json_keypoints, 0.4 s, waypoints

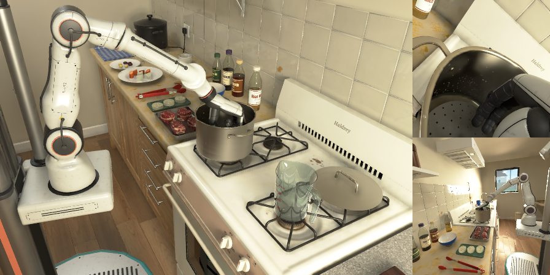R 635 54 91, 0 -8 -100, 100 10 0, 39, tips 21 36 177, 33 97 178, 9 96 178, -14 57 93, -31 56 84. Base. Camera 257 -1072 793, 22 83 -51, 97 -25 0
{"arm": {"points": [635.0, 64.4, 210.5, 606.2, 51.5, 91.1, 664.7, 57.2, 90.8], "thumb": [21.4, 36.3, 176.6], "index": [33.4, 96.5, 178.3], "middle": [9.1, 96.3, 177.5], "ring": [-14.2, 57.2, 93.4], "little": [-30.6, 55.9, 84.2]}, "base": [0.0, 0.0, 0.000]}

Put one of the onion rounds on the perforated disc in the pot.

{"arm": {"points": [634.7, 63.8, 368.4, 605.5, 51.8, 249.0, 663.7, 57.1, 248.6], "thumb": [21.3, 36.5, 176.6], "index": [33.5, 96.6, 178.4], "middle": [9.3, 95.6, 177.4], "ring": [-14.2, 57.1, 93.4], "little": [-29.6, 55.3, 84.4]}, "base": [0.1, -0.1, 0.000]}
